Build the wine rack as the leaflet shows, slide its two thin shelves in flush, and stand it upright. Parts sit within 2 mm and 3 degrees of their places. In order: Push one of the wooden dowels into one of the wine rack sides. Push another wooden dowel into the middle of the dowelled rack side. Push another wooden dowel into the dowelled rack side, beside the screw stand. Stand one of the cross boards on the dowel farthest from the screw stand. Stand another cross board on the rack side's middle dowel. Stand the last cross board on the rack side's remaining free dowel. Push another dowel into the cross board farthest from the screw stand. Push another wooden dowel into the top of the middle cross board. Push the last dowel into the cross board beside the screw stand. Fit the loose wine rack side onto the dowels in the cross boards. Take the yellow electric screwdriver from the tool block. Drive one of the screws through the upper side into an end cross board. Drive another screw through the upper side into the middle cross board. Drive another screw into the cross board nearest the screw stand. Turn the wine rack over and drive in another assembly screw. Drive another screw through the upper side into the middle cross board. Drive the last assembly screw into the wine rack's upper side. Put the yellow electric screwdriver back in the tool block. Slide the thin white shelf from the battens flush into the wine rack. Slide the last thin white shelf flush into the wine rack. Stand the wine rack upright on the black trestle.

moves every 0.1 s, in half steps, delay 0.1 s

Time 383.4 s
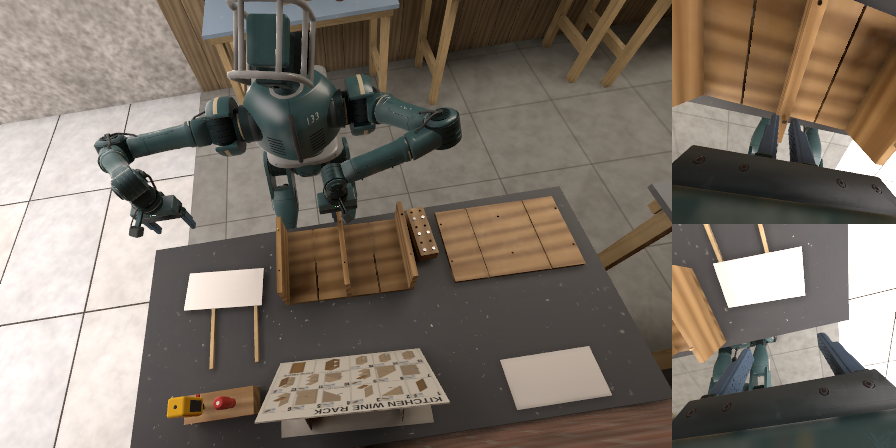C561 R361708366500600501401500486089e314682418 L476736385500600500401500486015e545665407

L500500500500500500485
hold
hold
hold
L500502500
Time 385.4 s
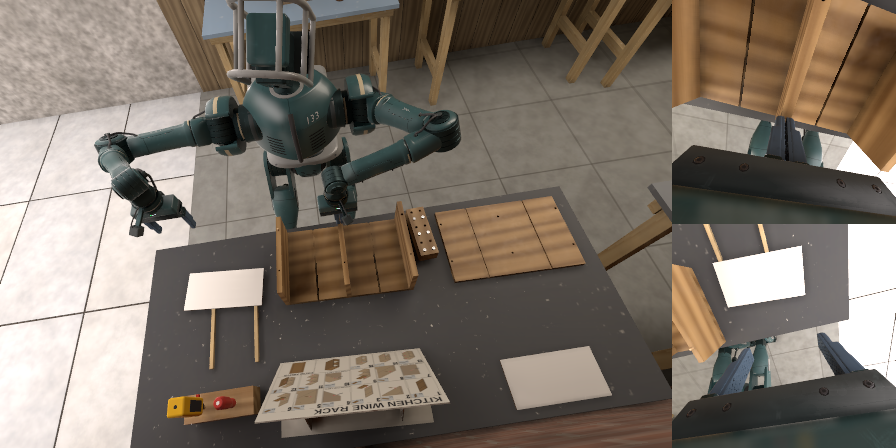C561 R361708367500600501401500486089e314682418 L476740385500600500401500486007e545667406

L517434498e515470529
L553442494e542484548
L588476492e564510561
L610498489e572524570
L610500489
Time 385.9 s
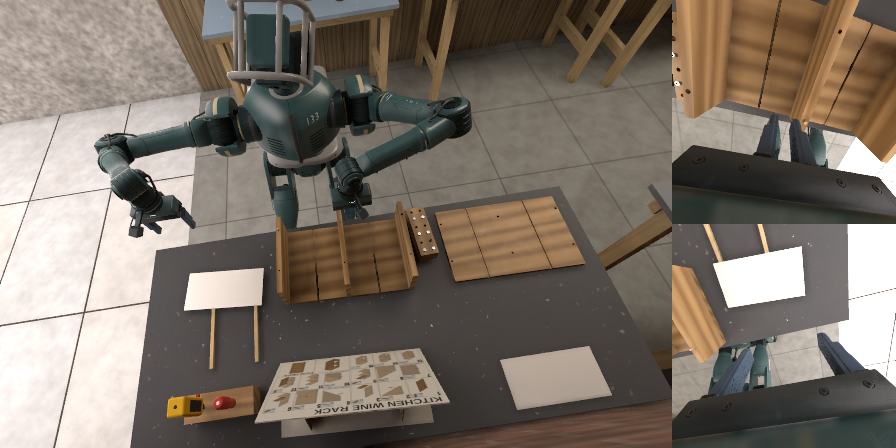C561 R361708366500600501401500486089e314682418 L486731384500600500401500486017e553665415

L608500490
L608500490
L609502487
L607506489
L604518488500500500500
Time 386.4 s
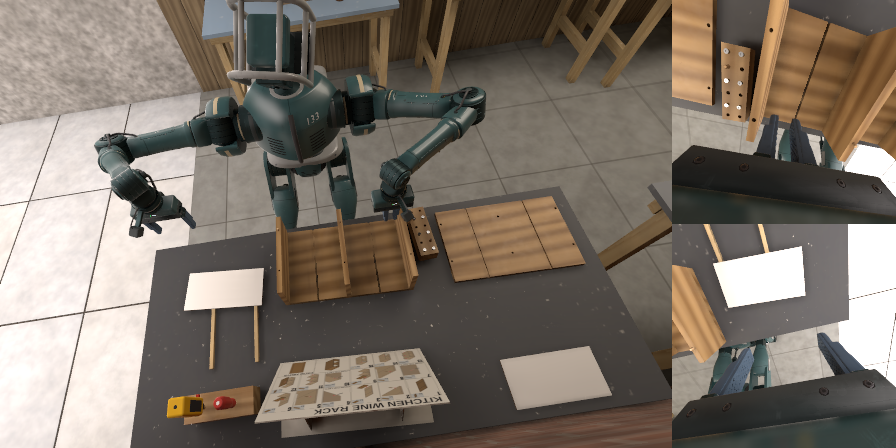C561 R361708366500600501401500486089e314682418 L517731380500600500401500486017e568673434

L600534490e522526550
L594552489
L584564490
L576576492
L566580493
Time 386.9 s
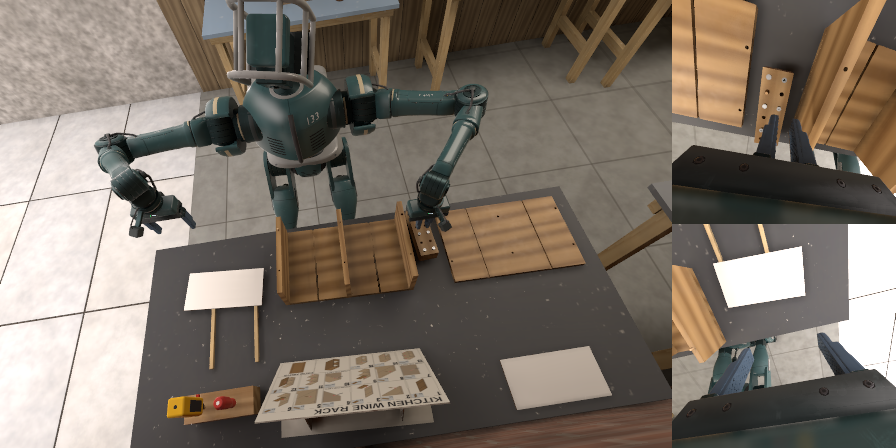C561 R361708366500600501401500486089e314682418 L542743378500600500401500486017e573681445

L543574494
L520562496
L506536498
hold
hold
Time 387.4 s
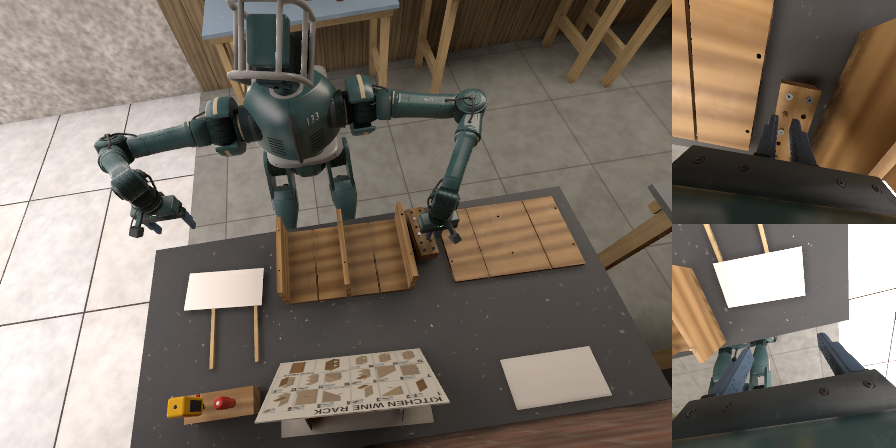C561 R361708366500600501401500486089e314682418 L550757377500600500401500486017e574686446

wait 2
L498516501
L498530501
L497532503
L497524500
L498518501
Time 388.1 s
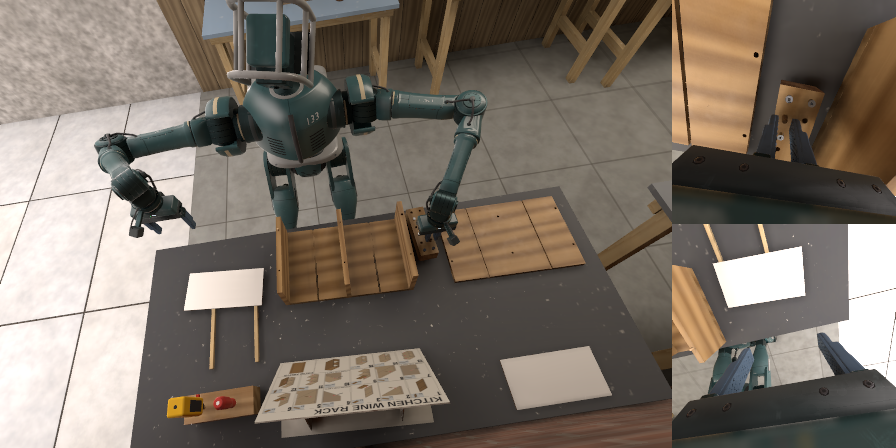C561 R361708366500600501401500486089e314682418 L549762377500600500401500486017e574687445

L500514500
hold
hold
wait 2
L500504500500500500483
hold
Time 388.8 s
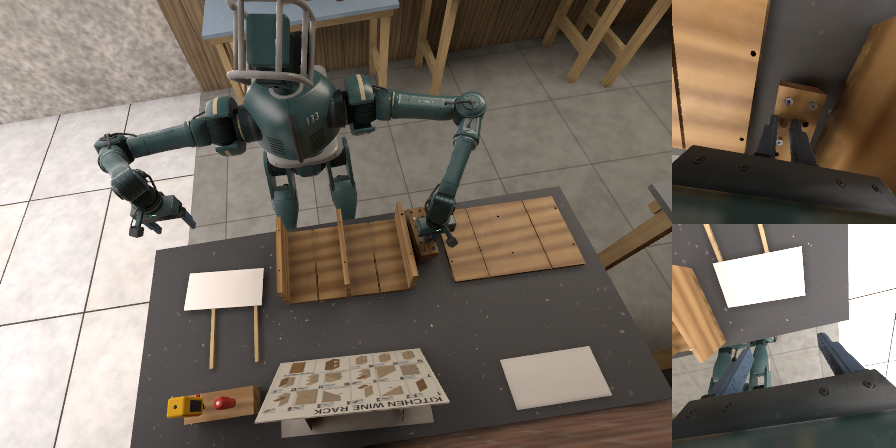C561 R361708366500600501401500486089e314682418 L549764378500600500401500486017e574688445

hold
hold
hold
hold
L501494502
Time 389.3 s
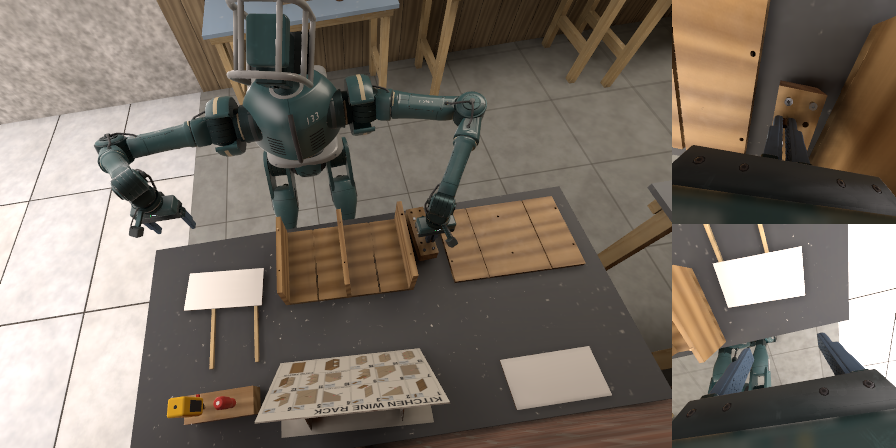C561 R361708366500600501401500486089e314682418 L549764377500600500401500486006e574688445

L501482502
L500460500
L496444501e501482510
L480432510
L460426521
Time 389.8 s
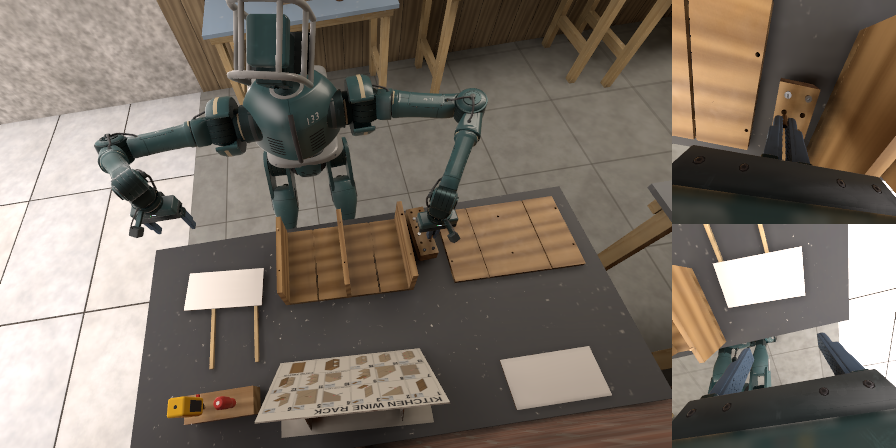C561 R361708366500600501401500486089e314682418 L548756378500600500401500486006e574686446

L448424529
L444426533
L441430533
L440434534
L438446533
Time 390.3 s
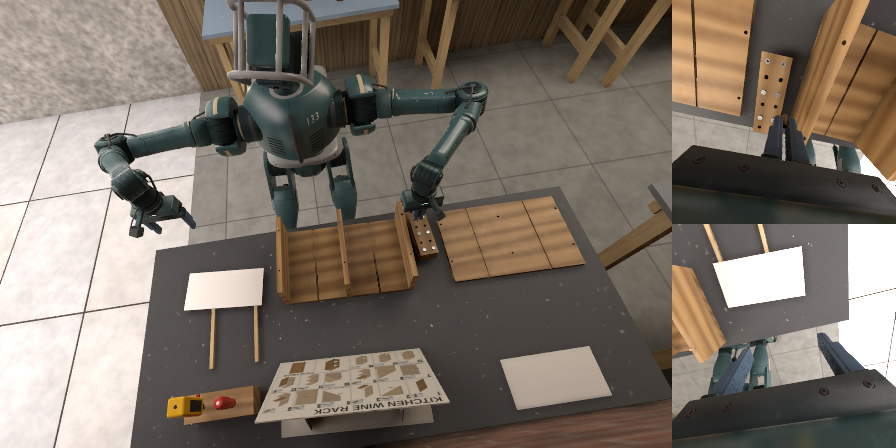C561 R361708366500600501401500486089e314682418 L535736385500600499401500486006e575683449

L443466532
L462502520
L485532508e499500496
L498532501
hold
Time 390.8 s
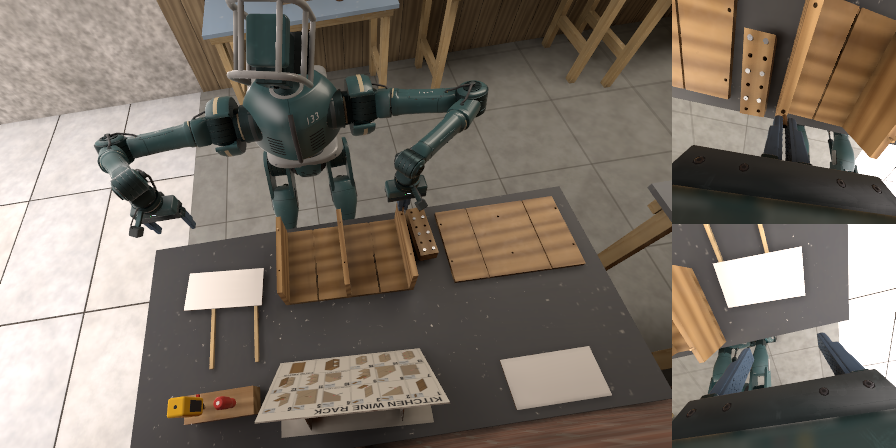C561 R361708366500600501401500486089e314682418 L525734391500600500401500486006e574680447

hold
hold
L502500499
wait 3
L501508502
L501514502
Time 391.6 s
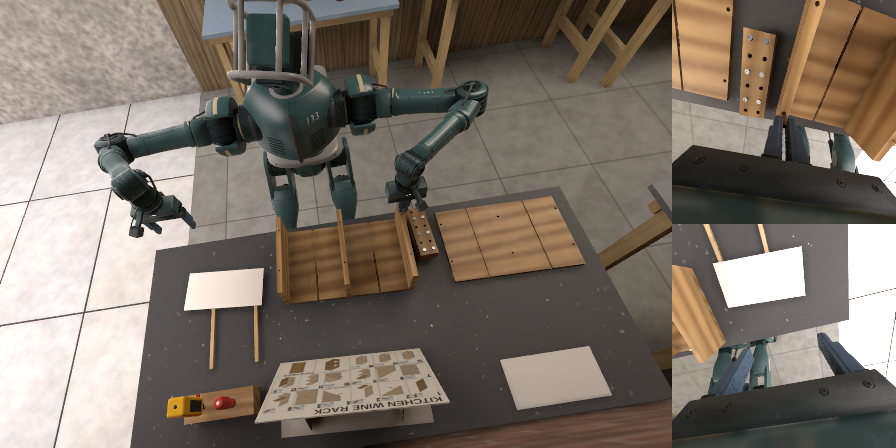C561 R361708366500600501401500486089e314682418 L525735391500600500401500486006e574680448

L501514502
L500508500
L500508500
L500510500
L500508500
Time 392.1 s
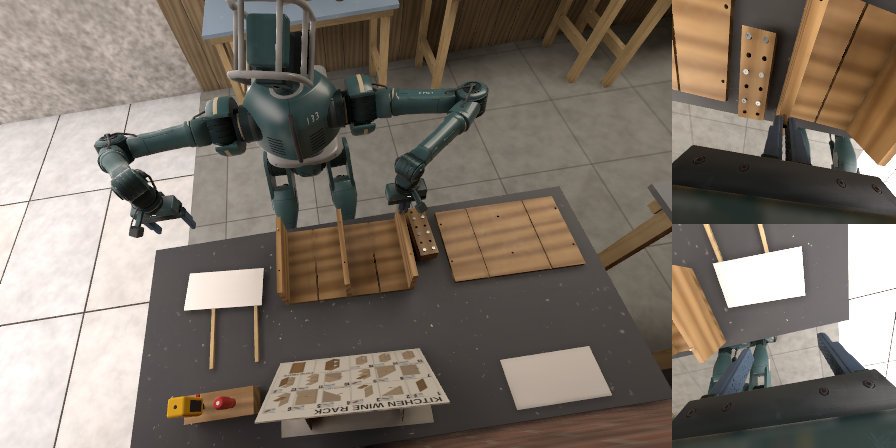C561 R361708366500600501401500486089e314682418 L525738391500600500401500486006e574681448

L500506500
hold
hold
hold
L500504500
L498500501
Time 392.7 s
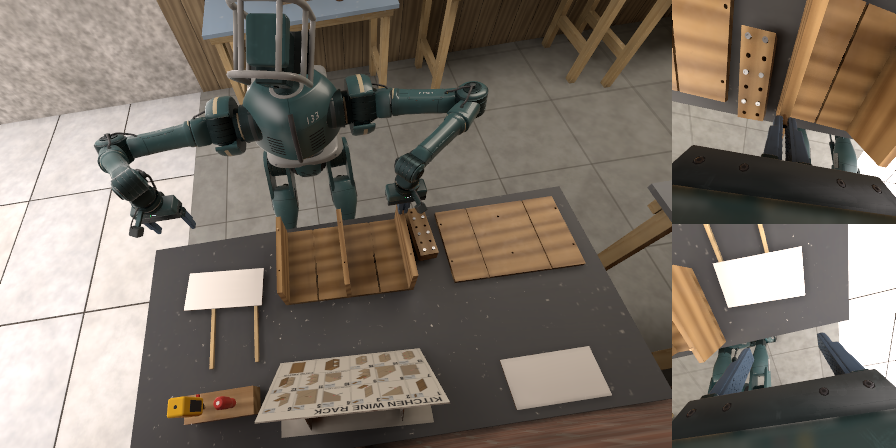C561 R361708366500600501401500486089e314682418 L525738391500600500401500486006e574681448

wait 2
L500502500
hold
L500504500
L500504500
hold
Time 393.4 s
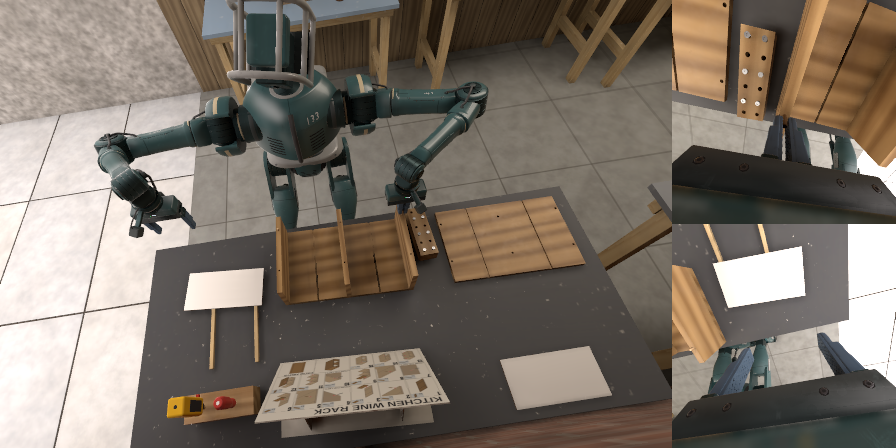C561 R361708366500600501401500486089e314682418 L525739391500600500401500486006e574681448

hold
hold
L500512500
L500522500
L500530500
L500534500
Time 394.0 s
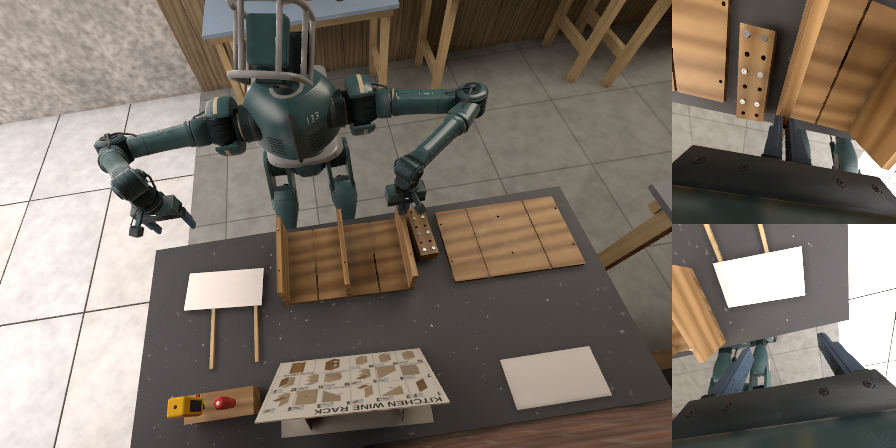C561 R361708366500600501401500486089e314682418 L525740391500600500401500486006e574682448

L500530500
hold
hold
L500512500
L500500500503500500510
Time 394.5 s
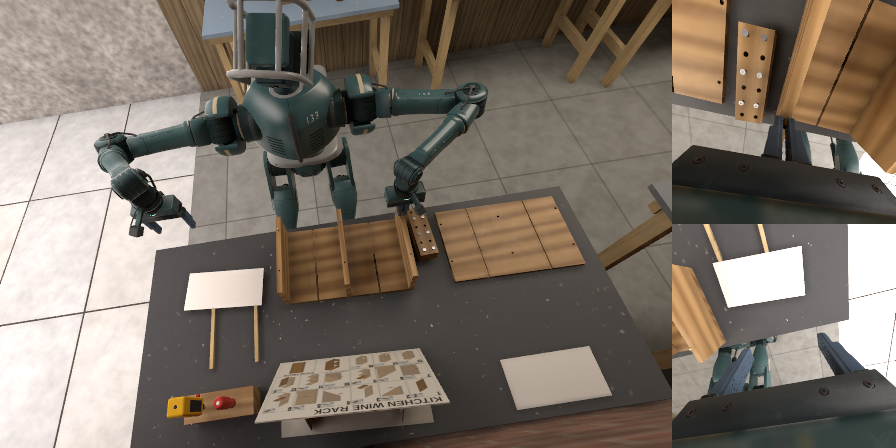C561 R361708367500600501401500486089e314682418 L525742391500600499401500486006e574683448

L500498500503500500509
hold
L500498500
L499496498
L499478496
L500464494
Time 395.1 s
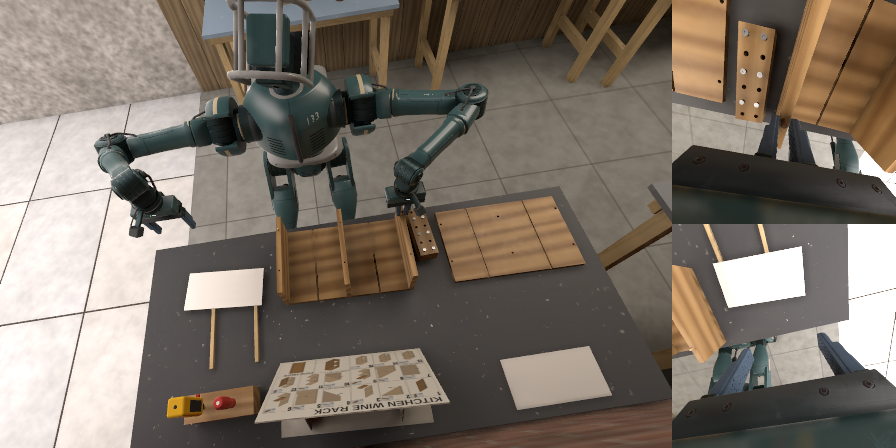C561 R361708366500600501401500486089e314682418 L525741391500600500401500486015e574682447

L502470496
hold
hold
L500500500500500500485
hold
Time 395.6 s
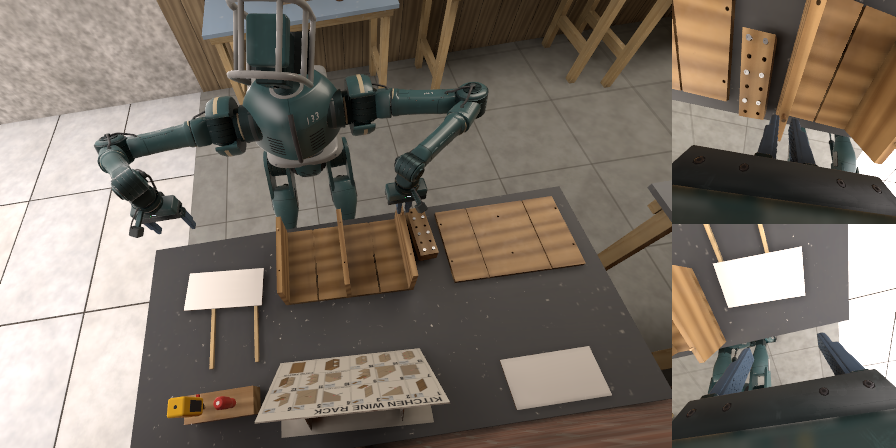C561 R361708366500600501401500486089e314682418 L525736390500600500401500486015e574681447

hold
hold
hold
L500504500
L500508500
L500512500
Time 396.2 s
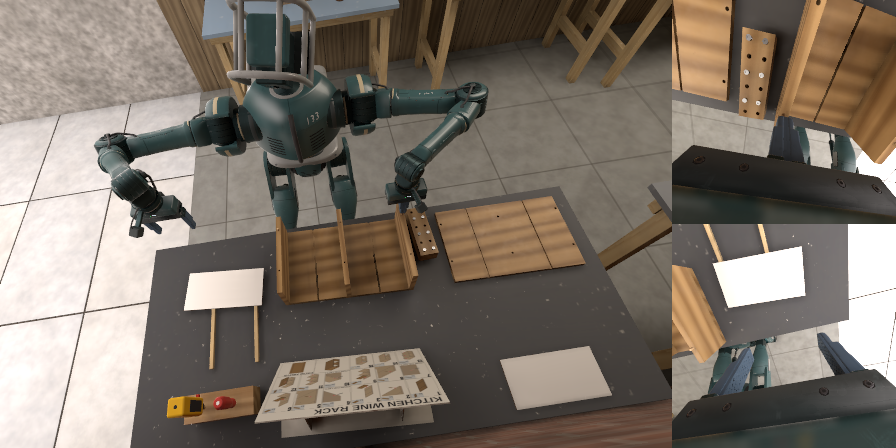C561 R361708366500600501401500486089e314682418 L525736390500600500401500486000e574681447

L500514500
L500520500
L500526500e500500500
L500538500
L501548502
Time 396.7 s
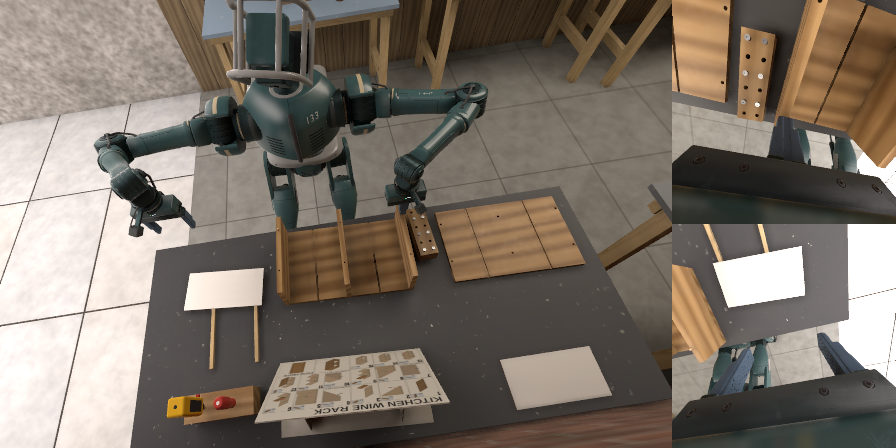C561 R361708367500600500401500486089e314682418 L525738390500600499401500486000e574681447

L501546502
L503540500
hold
hold
L503508500501500502517
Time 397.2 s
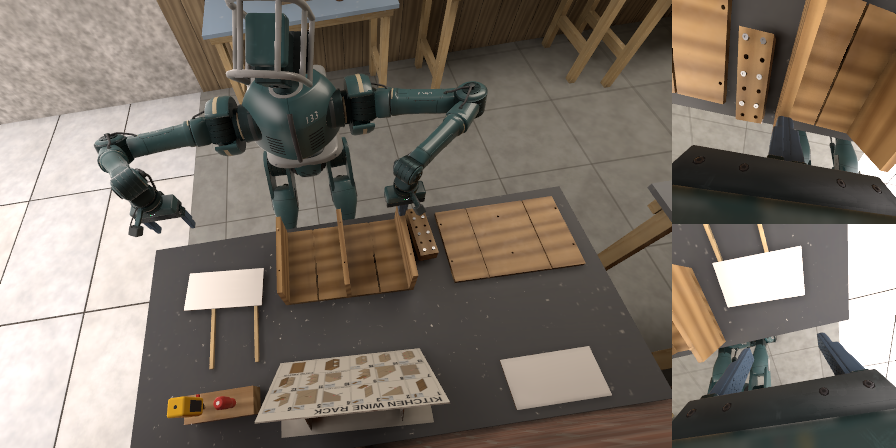C561 R360708367500600500401500486089e314682418 L525740390501600499401501486000e574681447

L503480500501500502528
L503460500
L498446501500500500531
L498448501
L500454500
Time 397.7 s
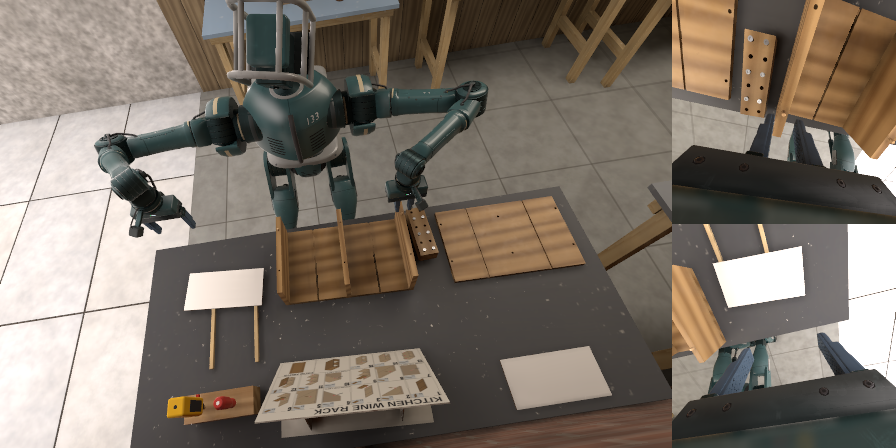C561 R361708366500600501401500486089e314682418 L525732390500600500401500486032e574680447

L500472500
hold
L500500500
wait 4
L500502500
hold
hold
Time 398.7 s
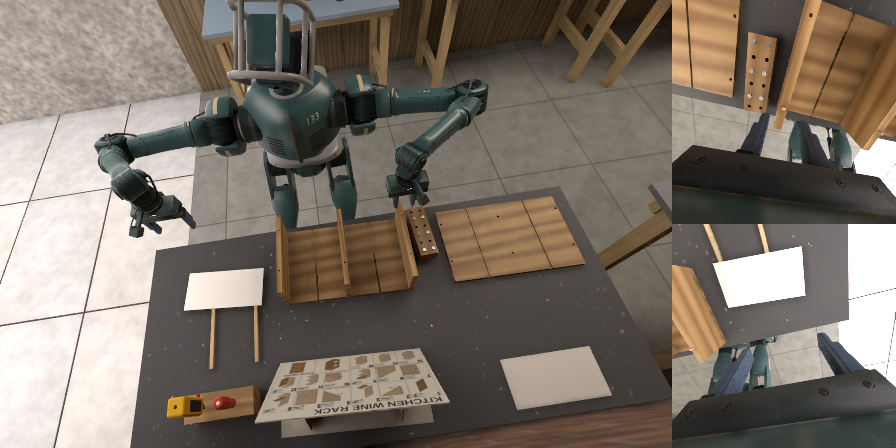C561 R361708366500600501401500486089e314682418 L525727390500600500401500486041e573678447

hold
R500496500 L500496500e498488501
R500484500e500484500 L500484500e498478501
R500466500e500468500 L500466500e500466500
R500452500e502456499 L500452500e500456500
R500446500e502452499 L500448500e500454500
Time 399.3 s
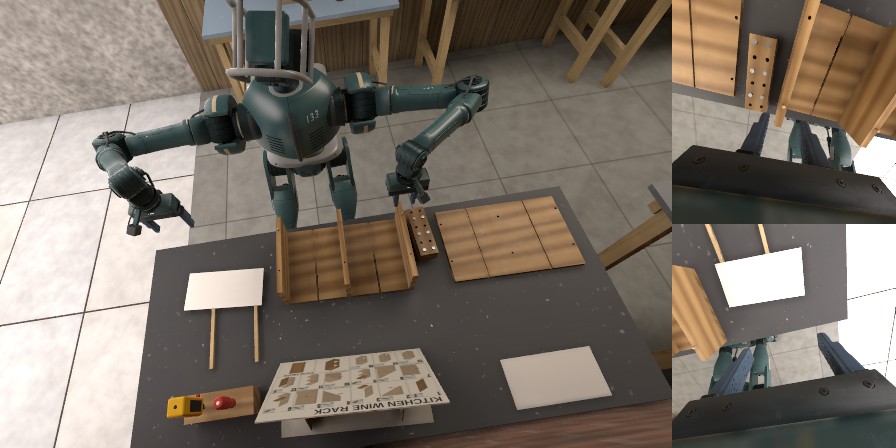C561 R361705366500600501401500486089e314679418 L525724390500600500401500486041e573675447

R500454500e502456499 L500454500e500458500
R500460500e500460500 L500458500e500460500
R500462500e500462500 L500462500e500460500
R500466500e498462501 L500466500e500462500
R500478500e497468503 L500478500e500466500
